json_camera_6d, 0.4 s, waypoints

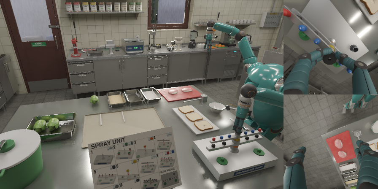R 654 -457 1791, 1 90 44, -4 44 -90, 126, tips 0 -75 146, 12 74 147, -12 74 147. L 534 192 1002, -1 90 45, 53 -37 76, 17, tips 0 18 144, 12 -5 141, -12 -26 147. Base. Camera 812, 0 -90 -44
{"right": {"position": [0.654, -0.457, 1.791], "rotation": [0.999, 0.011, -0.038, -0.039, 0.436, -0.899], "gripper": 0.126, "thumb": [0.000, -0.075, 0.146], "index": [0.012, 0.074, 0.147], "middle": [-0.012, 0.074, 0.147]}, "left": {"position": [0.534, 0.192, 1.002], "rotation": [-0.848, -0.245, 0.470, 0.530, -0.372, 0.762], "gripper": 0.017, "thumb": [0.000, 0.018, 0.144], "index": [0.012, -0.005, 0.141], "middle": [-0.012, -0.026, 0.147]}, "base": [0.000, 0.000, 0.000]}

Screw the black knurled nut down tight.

{"right": {"position": [0.656, -0.458, 1.793], "rotation": [0.999, 0.013, -0.037, -0.039, 0.438, -0.898], "gripper": 0.126, "thumb": [0.000, -0.075, 0.146], "index": [0.012, 0.074, 0.147], "middle": [-0.012, 0.074, 0.147]}, "left": {"position": [0.542, 0.195, 0.995], "rotation": [-0.254, -0.426, 0.868, 0.967, -0.111, 0.228], "gripper": 0.000, "thumb": [0.000, -0.007, 0.131], "index": [0.012, -0.002, 0.139], "middle": [-0.012, 0.001, 0.137]}, "base": [0.000, 0.000, 0.000]}
